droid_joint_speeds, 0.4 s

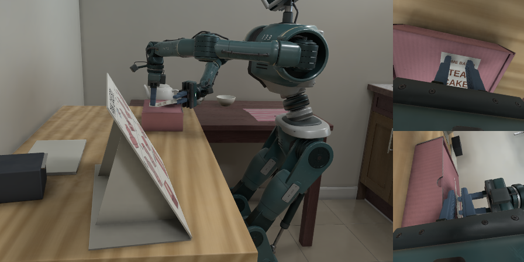R joints 67 63 -107 124 -75 -26 47, 435 -87 94, 63 77 -9, 5 7 100, 13. L joints 93 -8 -99 54 95 -82 58, 531 -83 86, 6 -1 -100, -5 -100 1, 30. Torso joints 385. Base. Camera 531 1420 405, -12 -95 -28, -99 11 3

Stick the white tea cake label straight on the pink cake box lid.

[-0.13, 0.38, -0.04, 0.32, -0.30, -0.03, 0.08, 0.81, 0.09, 0.16, 0.05, 0.48, -0.01, -0.04, 0.31, 0.73, 0.000, 0.000, 0.000, 0.000]
